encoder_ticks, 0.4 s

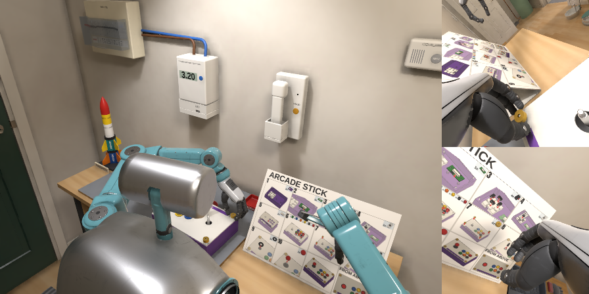R joints 153 80 -99 132 86 -97 64, 444 -344 203, 1 0 -100, 96 -26 1, 25, tips 15 27 124, 24 67 126, 6 67 125. L joints 116 38 -90 101 114 -61 -28, 513 65 94, 0 2 -100, -4 100 1, 24, tips 15 -27 125, 24 -66 125, 7 -67 125. Torso joints 151. Base. Camera -229 -458 842, 70 54 -46, 61 -79 -1
3785,2955,925,3546,3031,947,2774,25,15,27,124,24,67,126,6,67,125,3365,2477,1019,3196,3345,1355,1732,24,15,-27,125,24,-66,125,7,-67,125,151,0,0,2048

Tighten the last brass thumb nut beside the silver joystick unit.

3784,2955,925,3547,3030,947,2775,25,15,27,124,24,67,126,6,67,126,3488,2501,899,3396,2978,1427,2504,24,15,-27,125,24,-66,125,7,-66,125,151,0,0,2048
